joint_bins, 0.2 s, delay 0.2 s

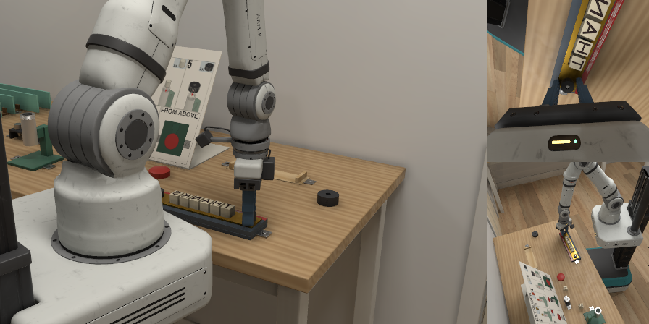R joints -8 29 141 0 10 -121, 386 45 35, 0 0 -100, 78 63 0, 33. Torso joints 515. Base. Camera -341 -649 513, 67 66 -35, 70 -71 2

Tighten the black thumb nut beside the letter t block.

128 128 128 128 127 81 0 128 128 128 128
